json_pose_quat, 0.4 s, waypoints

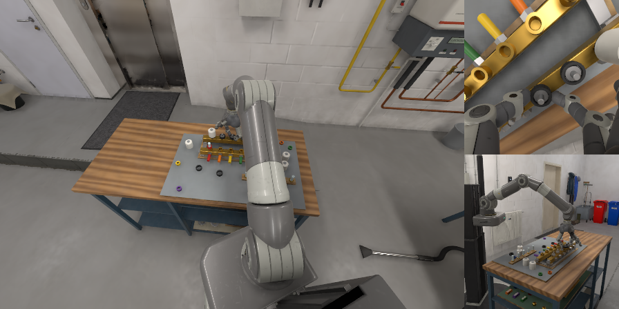R 723 -168 99, 0 1 -100, 94 34 0, 30, tips 0 -29 175, 30 115 164, 0 25 177, -30 115 164. Base. Head -22 51. Camera 11 127 861, 59 -24 -77, -38 -92 0
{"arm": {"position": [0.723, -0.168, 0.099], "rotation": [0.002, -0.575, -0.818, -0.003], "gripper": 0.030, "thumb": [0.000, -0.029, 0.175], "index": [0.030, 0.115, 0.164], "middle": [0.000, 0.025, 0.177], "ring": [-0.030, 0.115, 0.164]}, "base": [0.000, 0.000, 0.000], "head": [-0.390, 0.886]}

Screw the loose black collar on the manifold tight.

{"arm": {"rotation": [0.001, -0.859, -0.512, -0.003], "gripper": 0.016, "thumb": [0.000, -0.020, 0.173], "index": [0.030, 0.101, 0.172], "middle": [0.000, 0.012, 0.173], "ring": [-0.030, 0.102, 0.172]}}
